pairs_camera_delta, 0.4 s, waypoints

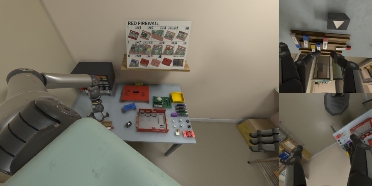R 410 176 279, 0 65 76, -83 -43 36, 126, tips 0 -75 145, 23 74 147, 0 74 147, -23 74 147. L -305 204 777, -2 90 43, 100 4 -3, 25, tips 0 22 145, 23 -100 131, 0 -21 146, -23 -100 131. Base. Camera 1656, 0 -64 -76

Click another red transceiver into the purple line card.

R: position x=+0 y=-1 z=+0 | L: position x=+0 y=-5 z=+20 rotation rx=+0.1 ry=-0.2 rz=+0.1 thumb thumb_x=+0 thumb_y=+1 thumb_z=+0 index index_x=+0 index_y=-3 index_z=-3 middle middle_x=+0 middle_y=+0 middle_z=+0 ring ring_x=+0 ring_y=-4 ring_z=-4 | base forward=+0 left=+0 turn_left=+0.0
